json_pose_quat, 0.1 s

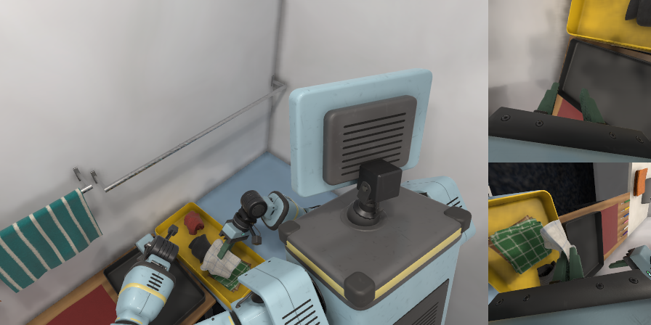R 343 235 169, -11 63 -77, -19 74 64, 3. L 473 451 171, 58 18 -79, -75 -24 -61, 40. Base. Camera -122 456 1099, 60 -39 -70, -52 -85 2
{"right": {"position": [0.343, 0.235, 0.169], "rotation": [0.021, 0.109, -0.933, -0.341], "gripper": 0.003}, "left": {"position": [0.473, 0.451, 0.171], "rotation": [0.260, -0.764, 0.558, -0.193], "gripper": 0.040}, "base": [0.000, 0.000, 0.000]}

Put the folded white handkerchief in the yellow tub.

{"right": {"position": [0.338, 0.246, 0.152], "rotation": [0.026, 0.112, -0.934, -0.339], "gripper": 0.002}}
